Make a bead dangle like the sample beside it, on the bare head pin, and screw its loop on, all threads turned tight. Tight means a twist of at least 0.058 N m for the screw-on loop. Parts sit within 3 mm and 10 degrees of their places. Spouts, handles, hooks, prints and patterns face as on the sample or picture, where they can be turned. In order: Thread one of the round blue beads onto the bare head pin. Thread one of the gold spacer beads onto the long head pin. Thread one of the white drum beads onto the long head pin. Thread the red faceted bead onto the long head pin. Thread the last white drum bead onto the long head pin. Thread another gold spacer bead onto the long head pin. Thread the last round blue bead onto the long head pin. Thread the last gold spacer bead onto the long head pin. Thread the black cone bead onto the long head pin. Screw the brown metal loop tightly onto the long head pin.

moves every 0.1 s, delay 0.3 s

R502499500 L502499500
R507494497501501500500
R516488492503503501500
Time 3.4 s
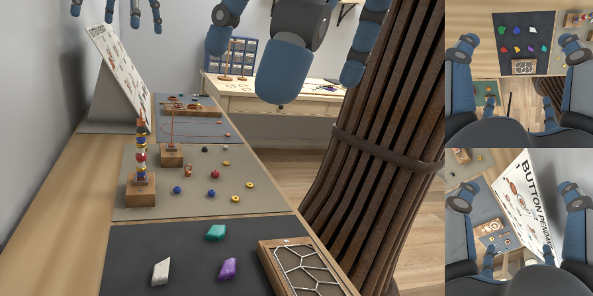C525 R432510458493599491442503581195t500390679i609500679m500609679r391500679e491430553 L522507306488599497417492555195t500610679i610500679m500390679r390500679e544455409

R526483484503505501500
R535481478502507499500e498488486 L502500499
R539484473502508498500e492502484
R540490470501507498500e490505481
R539497468501507497500e490500476
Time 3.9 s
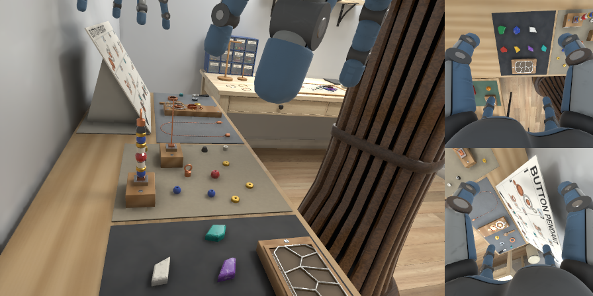C525 R439505453492600495446500584195t500390679i609500679m500609679r391500679e491425551 L522507306488599497417492555195t500610679i610500679m500390679r390500679e544455409

R539502466501507497500
R539506465501507498500e488504470
R538509465500506498500e484520471
R536511465500506498500e484521469
R533514465500506498500
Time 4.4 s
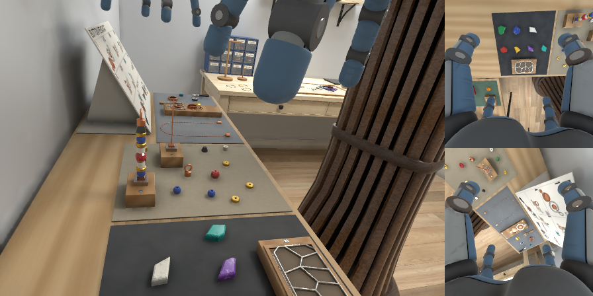C525 R461503437495600498459499591195t500390679i609500679m500609679r391500679e488423541 L522507306488599497417492555195t500610679i610500679m500390679r390500679e544455410

R533516464500506499500
R534518464500506499500
R533519464500505498500
R530520465500505498500
R526518470500504499500
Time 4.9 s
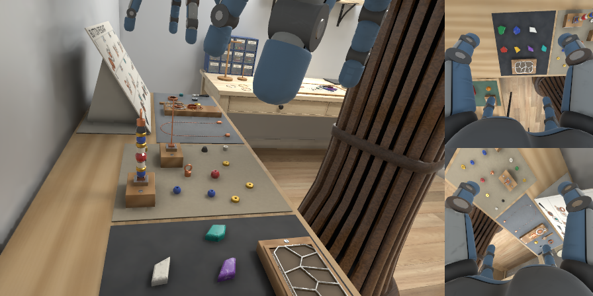C525 R479511418498600500471500596195t500390679i609500679m500609679r391500679e482428524 L522507306488599497417492555195t500610679i610500679m500390679r390500679e544455410

R522515476499503500500
R515509485499502500500
R507503494
hold
hold
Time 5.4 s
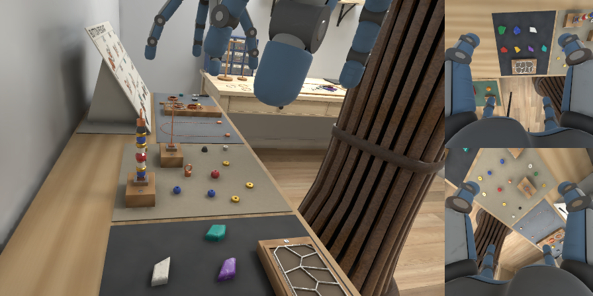C525 R493520402500600500479500598195t500390679i609500679m500609679r391500679e480432505 L522508306488599497417492555195t500610679i610500679m500390679r390500679e544455410

hold
hold
hold
R503498499
hold
hold
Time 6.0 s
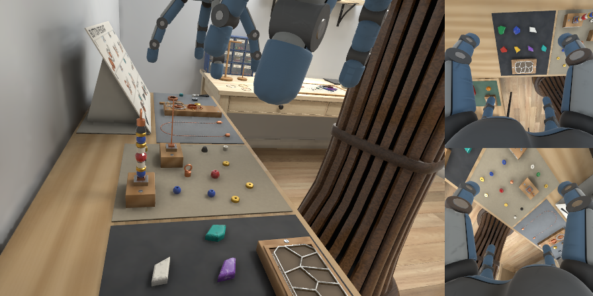C525 R494521401500600500479500598195t500390679i609500679m500609679r391500679e480433503 L522507306488599497417492555195t500610679i610500679m500390679r390500679e544455410

hold
Ri503500499r497500499
Ri513500494r487500494
Ri523500489r477500489
R502499500i526500486r474500486
Ri522500486r478500486
Ri515500488r485500488
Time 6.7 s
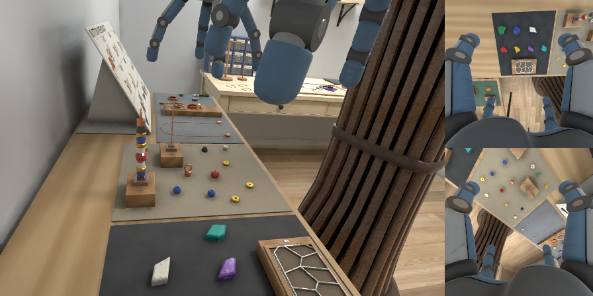C525 R494521401500600500479500598195t500390679i613500678m500609679r387500678e480433503 L522507306488599497417492555195t500610679i610500679m500390679r390500679e544455410

hold
Ri505500496r495500496
Rt500501500m500498500
Rt500505501m500492502
Rt500528508m500482505
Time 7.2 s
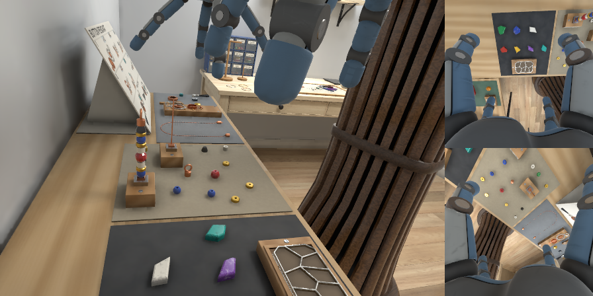C525 R494521401500600500479500598195t500390679i644500659m500609679r356500659e480433503 L522507306488599497417492555195t500610679i610500679m500390679r390500679e544455410

Rt500528507m500482504
Rt500528506m500482504
Rt500529502m500482502
Rt500529501m500482502
Rt500528498m500482501
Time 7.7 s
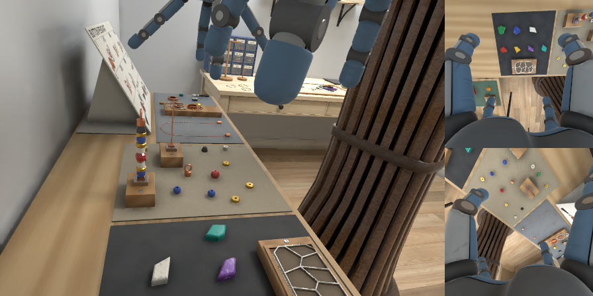C525 R494521401500600500479500598162t500413685i646500657m500595683r354500657e480433503 L522507306488599497417492555195t500610679i610500679m500390679r390500679e544455410

Rt500523496m500482500
Rt500518495m500482499
Rt500515493m500482498
Rt500510495m500482497
Rt500505497m500483497
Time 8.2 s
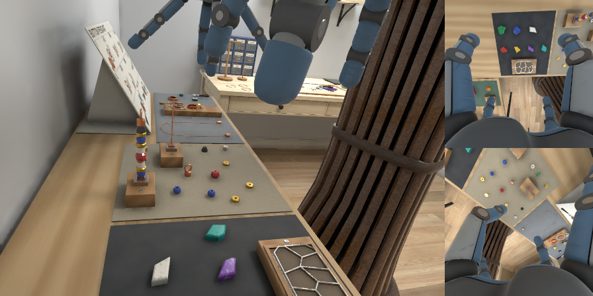C525 R494521401500600500479500598094t500455686i646500658m500568685r354500658e480433503 L522507306488599497417492555195t500610679i610500679m500390679r390500679e544455410

Rt500499499m500488496
R505497496500500499500t500491491m500493488
R511494491501499497500t500495487m500491482
R520497482502497494500t500499486m500494485
R529504473502496491500t500506492m500492492
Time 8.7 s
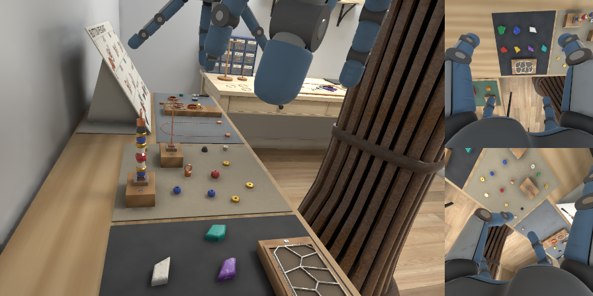C525 R494521401500600500479500598053t500470679i646500658m500543681r354500658e480433503 L522507306488599497417492555195t500610679i610500679m500390679r390500679e544455410

R532514470502495490500t500507496m500490497
R530523471502495490500t500506499m500490499
R526532476502496492500t500504499m500494499
R521539482502497494500t500503500m500495500
R516543487501498496500t500504500
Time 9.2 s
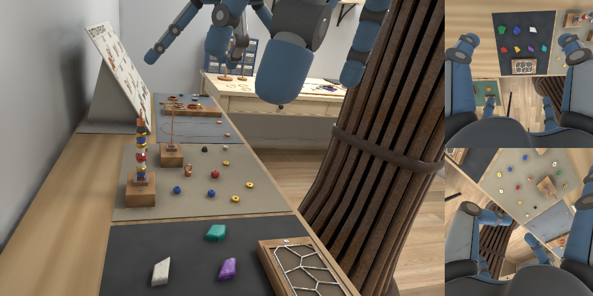C525 R506522391512599504473500596041t500470663i646500658m500530663r354500658e480439490 L522507306488599497417492555195t500610679i610500679m500390679r390500679e544455410

R511545491500499497500t500504500
R508546494t500502499m500497498
R505546497499499499500t500506496i497500503m500491494r503500503
R503541499t500501499i499500500m500498498r501500500
R502535499t500504498i497500502m500494497r503500502
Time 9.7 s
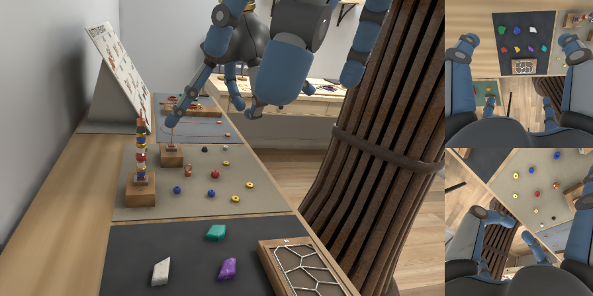C525 R516544382523597509468499595026t500476663i646500658m500522663r354500658e481455476 L522507306488599497417492555195t500610679i610500679m500390679r390500679e544454410

R502523500t500499502i502500498m500505503r498500498
hold
R501500500m500505503
hold
Rm500501501
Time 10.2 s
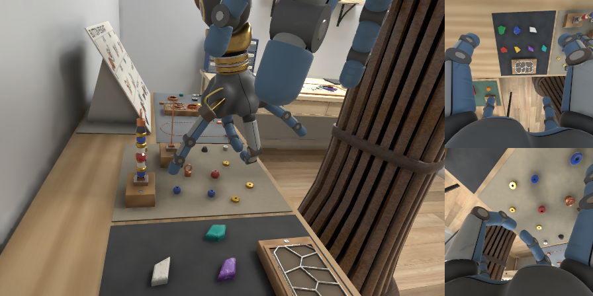C525 R518565381525597509467500594016t500480661i644500659m500516660r356500659e482468473 L522508306488599497417492555195t500610679i610500679m500390679r390500679e544455410

R502504502
R502513504
R502516504
R501513502
R502508500
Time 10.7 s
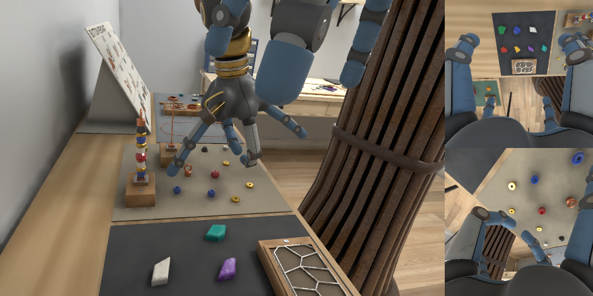C525 R518567381524597508467500594022t500479662i646500657m500521663r354500657e481468473 L522508306488599497417492555195t500610679i610500679m500390679r390500679e544454410

R503504498
R504501496
R504500495
R506499493
R507499491
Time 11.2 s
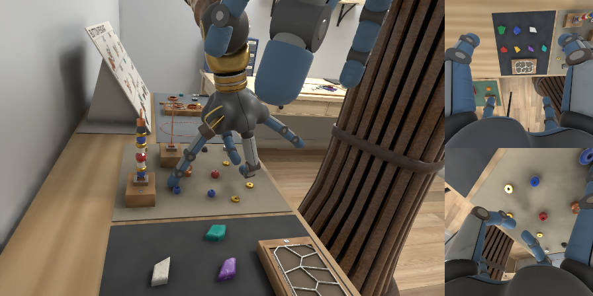C525 R519572381524597508467500594022t500479662i646500657m500521663r354500657e482472473 L522507306488599497417492555195t500610679i610500679m500390679r390500679e544454410

R507499491
R507499491
R507499491
R508500491
R505498494
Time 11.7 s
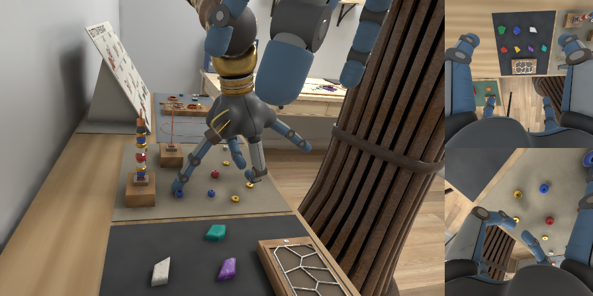C525 R521572377524597508467500594022t500479662i646500657m500521663r354500657e483472469 L522508306488599497417492555195t500610679i610500679m500390679r390500679e544455410

R501495499
R500495502
hold
hold
hold
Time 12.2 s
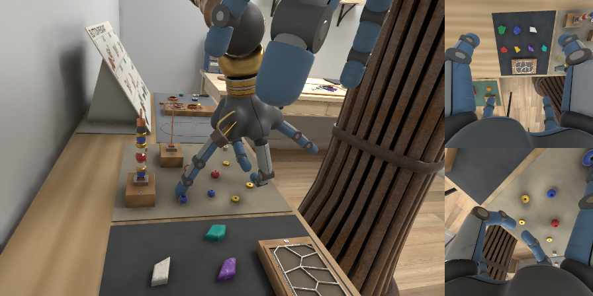C525 R523571374524597508467500594022t500479662i646500657m500521663r354500657e485472465 L522508306488599497417492555195t500610679i610500679m500390679r390500679e544455410

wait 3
R500499501
hold
R501500501
hold
hold
R499493500
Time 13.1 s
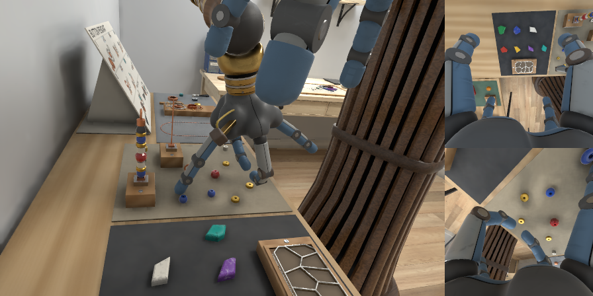C525 R523571374524597508467500594022t500479662i646500657m500521663r354500657e484472466 L522508306488599497417492555195t500610679i610500679m500390679r390500679e544454410

R497483499500499501500
R488479494499495503500
R477481488498490505500
R468486484497487507500
R466493483497486508500
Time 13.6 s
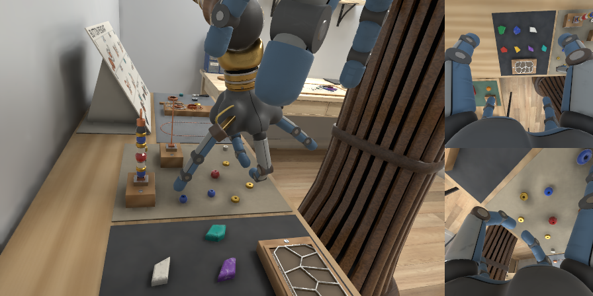C525 R522568374524597508467500594022t500479662i646500657m500521663r354500657e484470466 L522508306488599497417492555195t500610679i610500679m500390679r390500679e544454410

R465498483496486508500
R465502484495486508500
R467510485495486508500
R470519485495487507500
R478525489496491505500
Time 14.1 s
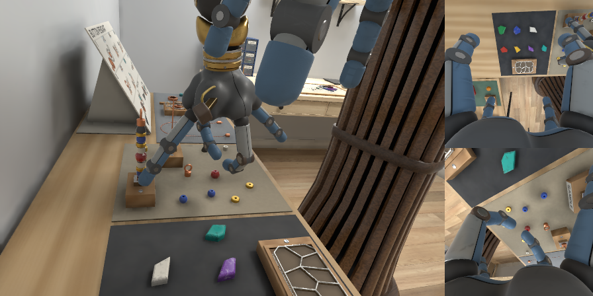C525 R505562365511599507446500584022t500479662i646500657m500521663r354500657e486464461 L522508306488599497417492555195t500610679i610500679m500390679r390500679e544455410

R489526495497496503500
R498519499
R501508500
hold
hold
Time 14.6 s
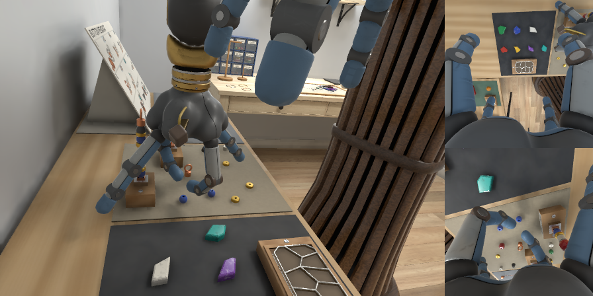C525 R491573358501600501431500572022t500479662i646500657m500521663r354500657e488470458 L522508306488599497417492555195t500610679i610500679m500390679r390500679e544454410

R501501501
R501507500
R502513499
R502513499
R501510500
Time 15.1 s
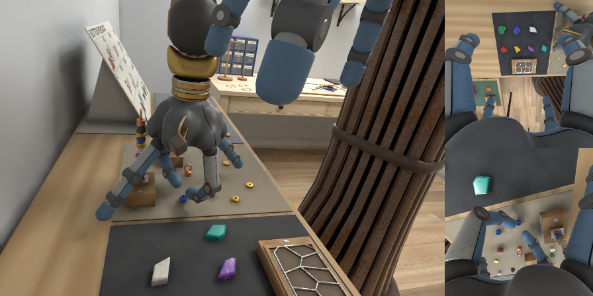C525 R491575358500600500431500572022t500479662i646500657m500521663r354500657e488471458 L522507306488599497417492555195t500610679i610500679m500390679r390500679e544454410

hold
R501500501
Rt500500501
hold
Rt500502501m500498501
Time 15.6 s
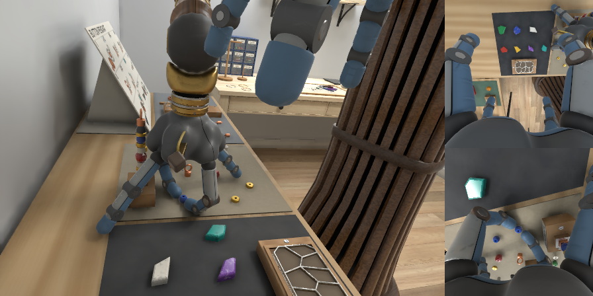C525 R491581358500600500431500572022t500479662i646500657m500521662r354500657e489474456 L522508306488599497417492555195t500610679i610500679m500390679r390500679e544454410

Rt500504501m500496501
Rt500505500
Rt500501500m500499500
Rt500502499i496500503m500496498r504500503
Rt500502498i493500506r507500506
Ri492500506m500496498r508500506
Rt500502499i492500506r508500506
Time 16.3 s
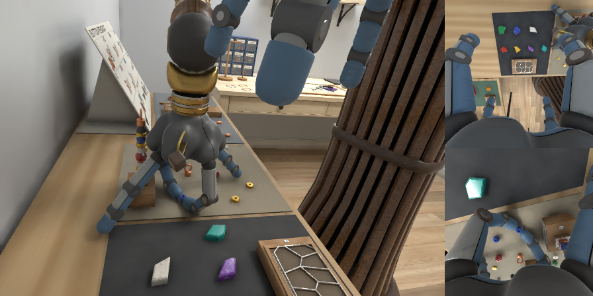C525 R491581358500600500431500572014t500483663i646500657m500517663r354500657e489474456 L522508306488599497417492555195t500610679i610500679m500390679r390500679e544455410

Ri492500506r508500506
R501498501i493500505r507500505
R501495500i492500505r508500505
R501486500i492500505r508500505
R501476500i494500504r507500504
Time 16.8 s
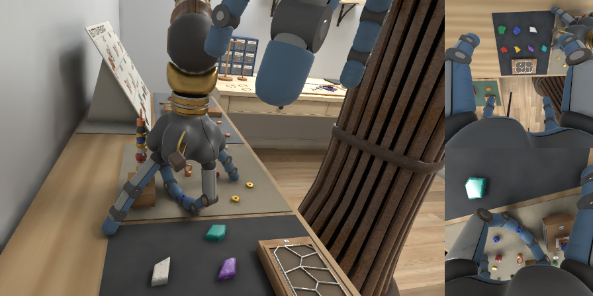C525 R491581358500600500431500572012t500484662i639500663m500516662r362500663e489474456 L522508306488599497417492555195t500610679i610500679m500390679r390500679e544454410

R501463501
R501454502i496500503r503500503
R500449504
R499450507501501500500
R497452514501503500500
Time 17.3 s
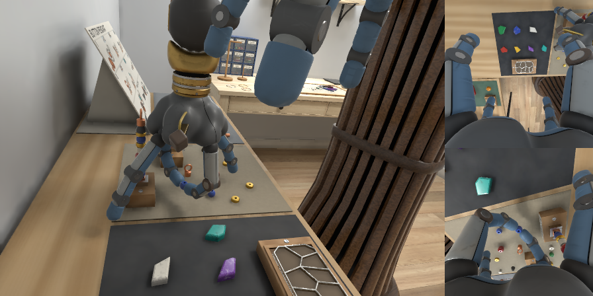C525 R491571358500600500431500572012t500484662i630500669m500516662r371500670e488468458 L522508306488599497417492555195t500610679i610500679m500390679r390500679e544454410

R495456522501504500500
R492465533500506499500
R489475541500508499500
R487486546501509500500
R487495548501509500500
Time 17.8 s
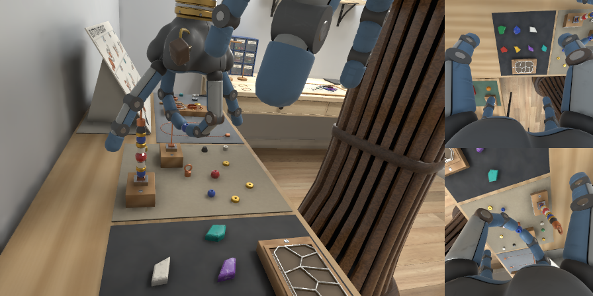C525 R489545364499600500433499575012t500484662i627500672m500516662r373500672e484452466 L522508306488599498417492555195t500610679i610500679m500390679r390500679e544454410

R488501548500509499500
R489504545500508499500
R492508532501506500500
R496510517501503500500
R500507505
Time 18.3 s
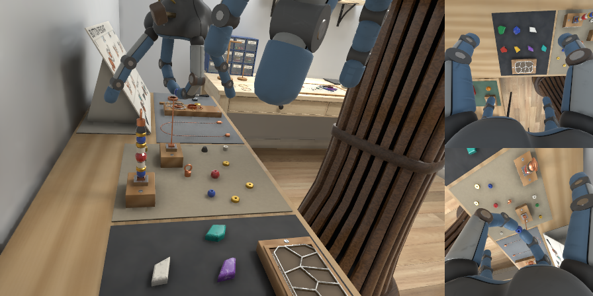C525 R482538388499600499446500584012t500484662i627500672m500516662r373500672e478445491 L522507306488599497417492555195t500610679i610500679m500390679r390500679e544454410

R501502501
R501500500501500500500
hold
hold
R501502500
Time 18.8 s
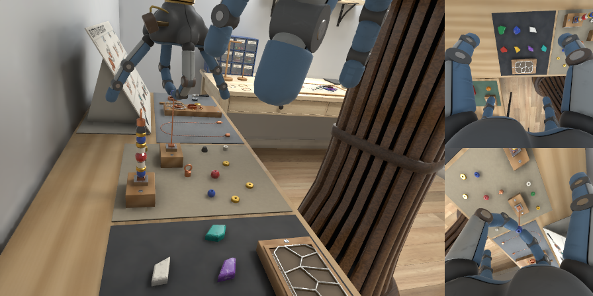C525 R479542398500600500451500587012t500484662i627500672m500516662r373500672e477446499 L522508306488599497417492555195t500610679i610500679m500390679r390500679e544454410

R501505500
R501505500
R501503500
R502504499
R502506499e499511498
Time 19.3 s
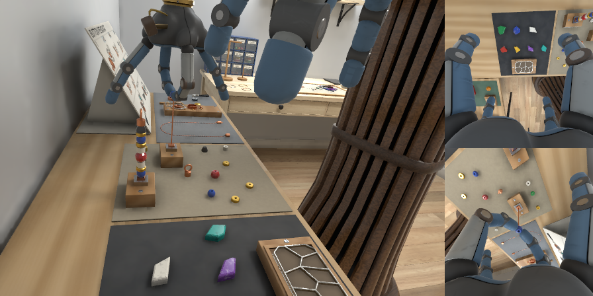C525 R478543398500600500451500587012t500484662i627500672m500516662r373500672e477446499 L522507306488599497417492555195t500610679i610500679m500390679r390500679e544454410

R502511500
R501517500
R501526500
R502533500
R502535500
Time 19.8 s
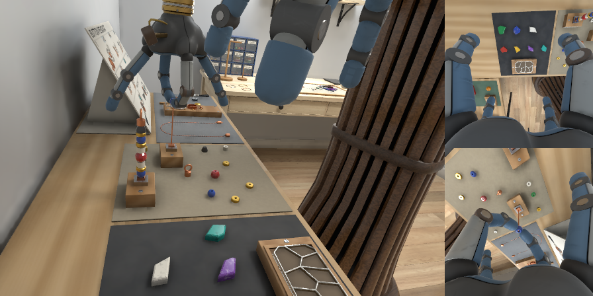C525 R478547398500600500451500587012t500484662i627500672m500516662r373500672e477450499 L522508306488599497417492555195t500610679i610500679m500390679r390500679e544455410

R502533500
R502525500
R502516500
R501507500
hold
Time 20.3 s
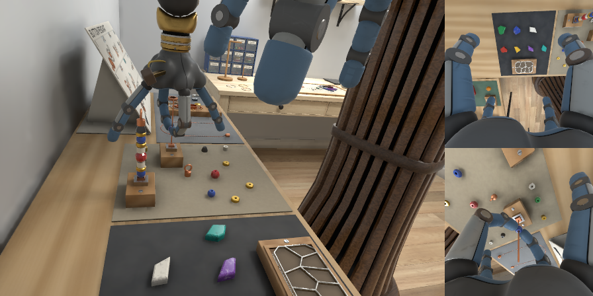C525 R478564398500600501451499587012t500484662i627500672m500516662r373500672e477460496 L522507306488599497417492555195t500610679i610500679m500390679r390500679e544455410

hold
hold
hold
Rm500498499
Rt500501500m500499500
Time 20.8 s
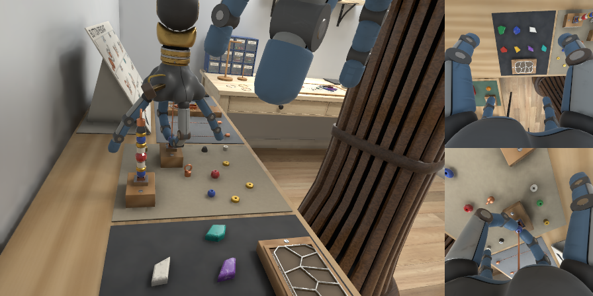C525 R478569398500600500451500587012t500484662i627500672m500516662r373500672e477462496 L522507306488599497417492555195t500610679i610500679m500390679r390500679e544455410

Rt500499500m500501500
Rt500498500m500501500
Rt500498499m500502499
Rt500497500m500503500
Rt500497500i502500499m500504500r498500499
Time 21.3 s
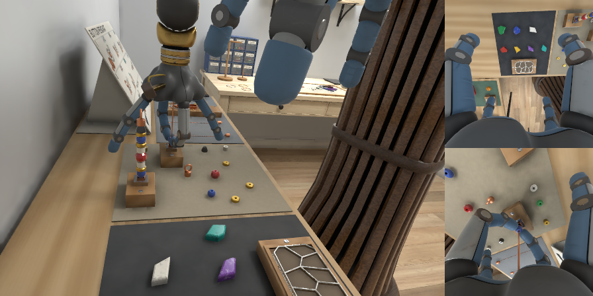C525 R478569398500600500451500587013t500484663i627500672m500516662r373500672e477462496 L522507306488599497417492555195t500610679i610500679m500390679r390500679e544455410

Rt500497501i511500493r490500493
R502497499i514500490r487500491
R502487499i514500490m500502501r488500491
R502474500i510500492r490500492
R501461500
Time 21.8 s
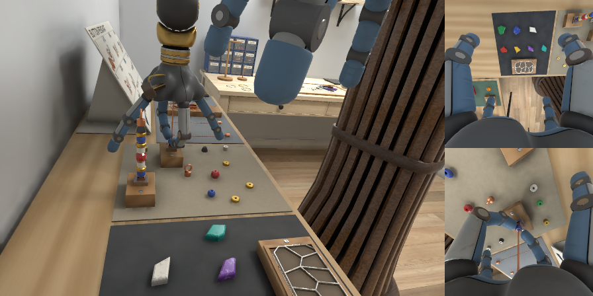C525 R478569398500600500451500587021t500479662i630500670m500520662r370500670e477462496 L522507306488599497417492555195t500610679i610500679m500390679r390500679e544455410

R501453500i502500498r495500496
R503449498i504500496r497500497
R507450494
R515456485500499500500r497500497
R524464477
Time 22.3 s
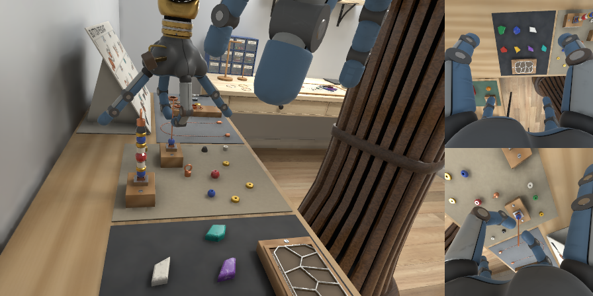C525 R478554398500600500451500587024t500479663i642500661m500522663r356500659e477453498 L522507306488599497417492555195t500610679i610500679m500390679r390500679e544455410

R532475470501498500500
R536485466501497500500
R538493464
R537500465500498500500
R535511467500497500500
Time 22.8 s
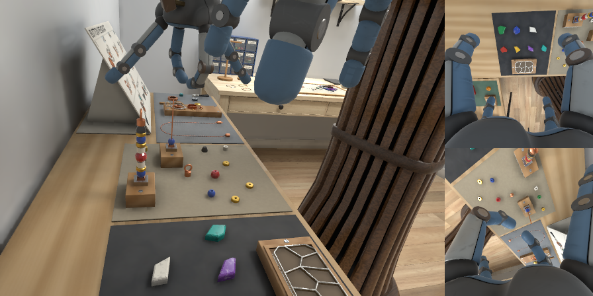C525 R488532389499600500449500586024t500479663i643500660m500522663r357500660e479441491 L522507306488599497417492555195t500610679i610500679m500390679r390500679e544455410

R533522470
R528532475499498500500
R522540480
R516545486499499500500
R512548491499499500500
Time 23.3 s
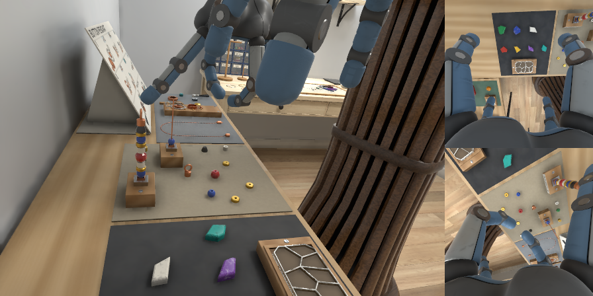C525 R507536371500600501446499584024t500479663i643500660m500522663r357500660e484444470 L522507306488599497417492555195t500610679i610500679m500390679r390500679e544455410

R507548495
R505547497
R503541499
R502533500
R501518501
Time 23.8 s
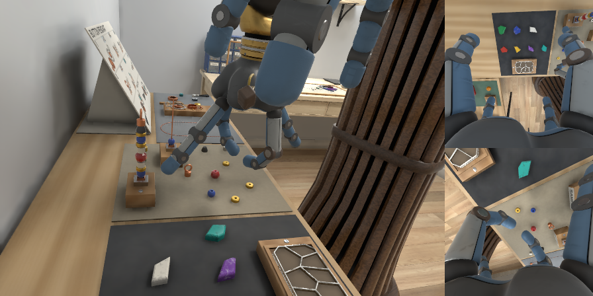C525 R515560363500600501444499583024t500479663i643500660m500522663r357500660e487459458 L522508306488599497417492555195t500610679i610500679m500390679r390500679e544455410

hold
hold
hold
R500499500
R500503500
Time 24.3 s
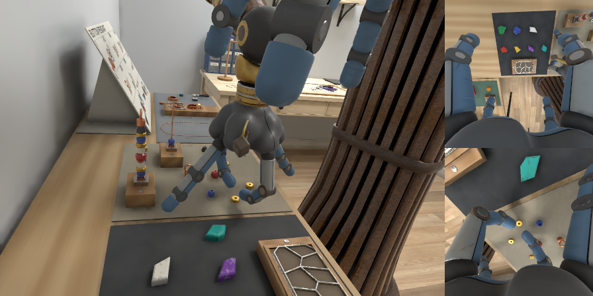C525 R516575363500600500444500583024t500479663i643500660m500522663r357500660e488467456 L522508306488599497417492555195t500610679i610500679m500390679r390500679e544455410

R501510500
R501513500
R501511500
R501507500
hold
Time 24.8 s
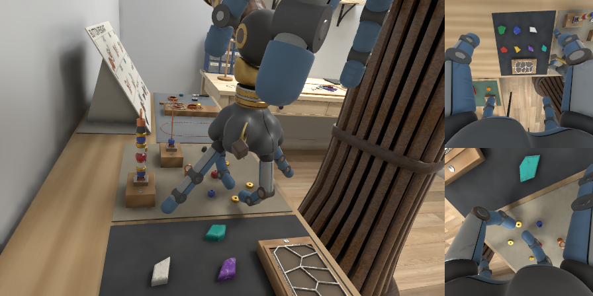C525 R516577363500600500444500583024t500479663i643500660m500522663r357500660e489468456 L522508306488599497417492555195t500610679i610500679m500390679r390500679e544455410

hold
R501500501t500503500i503500497m500497500r497500498
Rt500505500m500495500
hold
Rt500505500m500495500
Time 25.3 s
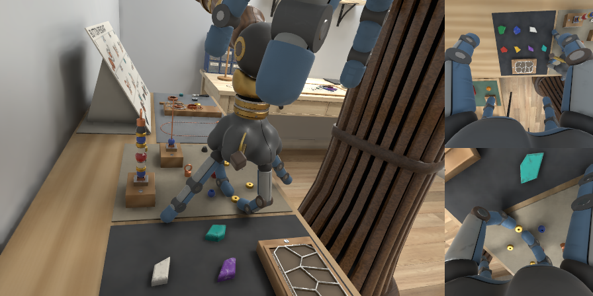C525 R516580363500600500444500583023t500479663i643500660m500522663r356500660e489471456 L522507306488599497417492555195t500610679i610500679m500390679r390500679e544455410

Rt500501500m500499500
Rt500502499i502500498m500497498r503500503
Rt500502498i498500502m500496497r508500506
Rt500503498i495500504m500495497
Ri494500504r508500506
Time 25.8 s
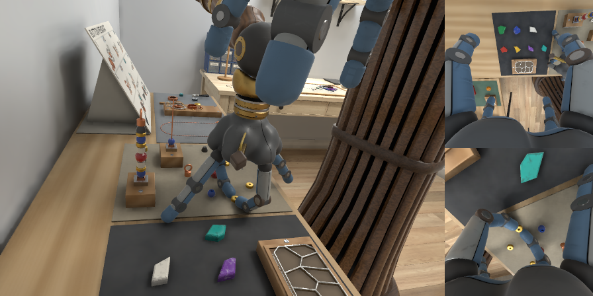C525 R516580363500600500444500583013t500484663i642500661m500517663r354500657e489470456 L522508306488599497417492555195t500610679i610500679m500390679r390500679e544455410

R501497500i494500505r508500506
R501494501i493500505r508500505
R501486501i492500506r508500505
R501475500i495500504r508500505
R501463500
